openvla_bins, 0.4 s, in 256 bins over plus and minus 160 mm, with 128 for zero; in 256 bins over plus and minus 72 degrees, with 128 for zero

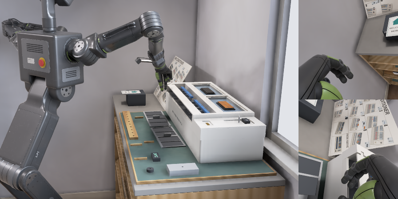R 72 -61 1976, 14 96 22, 27 -25 93, 21, tips 15 29 124, 24 65 126, 6 65 125, -10 40 66, -21 39 60. L -430 -208 2248, -1 96 27, -61 21 -76, 47, tips 15 -16 125, 24 -78 126, 6 -78 126, -10 -40 66, -21 -39 59. Base. Camera 639, 1 -97 -26

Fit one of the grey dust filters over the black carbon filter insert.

106 183 138 128 103 117 56 128 128 128 128 128 128 128 128 128 128 128 128 128 128 128 128 128 128 128 128 128 126 128 128 128 128 128 128 128 128 128 128 128 128 128 128 128 128 128 128
